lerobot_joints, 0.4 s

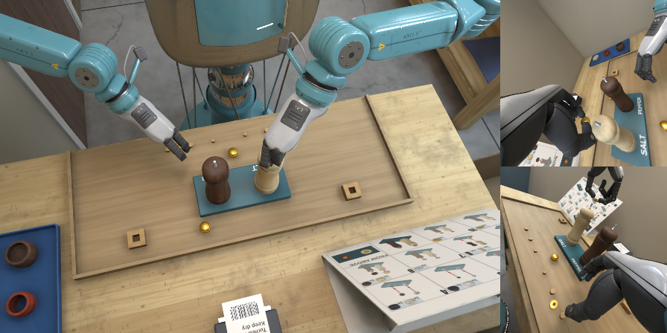R joints 56 79 -85 140 37 -39 51, 325 -204 92, -8 17 -98, 87 50 2, 60, tips 15 9 124, 24 84 125, 6 85 125. L joints 87 26 -83 110 59 -65 41, 461 -13 208, 1 -1 -100, -69 73 -2, 5, tips 18 -32 107, 18 -60 108, 6 -45 65. Torso joints 342. Base. Camera 735 -155 819, -39 13 -91, 24 97 4
{"right_j1.pos": 55.9, "right_j2.pos": 78.9, "right_j3.pos": -85.0, "right_j4.pos": 139.9, "right_j5.pos": 36.7, "right_j6.pos": -39.4, "right_j7.pos": 51.0, "right_grip.pos": 63, "right_thumb_x.pos": 15.3, "right_thumb_y.pos": 9.5, "right_thumb_z.pos": 124.5, "right_index_x.pos": 24.1, "right_index_y.pos": 84.4, "right_index_z.pos": 125.5, "right_middle_x.pos": 6.1, "right_middle_y.pos": 84.6, "right_middle_z.pos": 125.1, "left_j1.pos": 86.6, "left_j2.pos": 26.2, "left_j3.pos": -83.4, "left_j4.pos": 110.0, "left_j5.pos": 59.5, "left_j6.pos": -65.0, "left_j7.pos": 40.8, "left_grip.pos": 5, "left_thumb_x.pos": 18.0, "left_thumb_y.pos": -32.2, "left_thumb_z.pos": 106.6, "left_index_x.pos": 18.2, "left_index_y.pos": -59.7, "left_index_z.pos": 107.5, "left_middle_x.pos": 6.3, "left_middle_y.pos": -44.6, "left_middle_z.pos": 64.7, "t1.pos": 341.8, "forward.pos": 0.0, "left.pos": 0.0, "turn_left.pos": 0.0}

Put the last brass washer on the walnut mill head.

{"right_j1.pos": 46.9, "right_j2.pos": 78.2, "right_j3.pos": -86.8, "right_j4.pos": 136.8, "right_j5.pos": 22.0, "right_j6.pos": -34.1, "right_j7.pos": 59.7, "right_grip.pos": 63, "right_thumb_x.pos": 15.5, "right_thumb_y.pos": 9.6, "right_thumb_z.pos": 124.4, "right_index_x.pos": 24.1, "right_index_y.pos": 84.5, "right_index_z.pos": 125.5, "right_middle_x.pos": 6.1, "right_middle_y.pos": 84.7, "right_middle_z.pos": 125.0, "left_j1.pos": 86.6, "left_j2.pos": 26.3, "left_j3.pos": -83.4, "left_j4.pos": 110.1, "left_j5.pos": 59.5, "left_j6.pos": -64.9, "left_j7.pos": 40.7, "left_grip.pos": 0, "left_thumb_x.pos": 18.3, "left_thumb_y.pos": -34.3, "left_thumb_z.pos": 105.0, "left_index_x.pos": 18.6, "left_index_y.pos": -55.9, "left_index_z.pos": 105.6, "left_middle_x.pos": 6.3, "left_middle_y.pos": -44.7, "left_middle_z.pos": 64.6, "t1.pos": 341.8, "forward.pos": 0.0, "left.pos": -0.1, "turn_left.pos": 0.0}
